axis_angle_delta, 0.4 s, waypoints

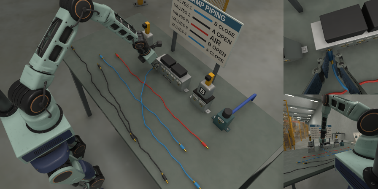R 677 63 66, 44 1 -90, 1 -100 0, 12. Base. Camera 79 -606 1008, 35 47 -81, 80 -59 0

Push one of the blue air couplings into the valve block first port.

position: 1.9 0.1 0.3; rotation: -0.16 -0.99 0.01 2.2; gripper: 0.0
base: 0.0 0.0 0.0
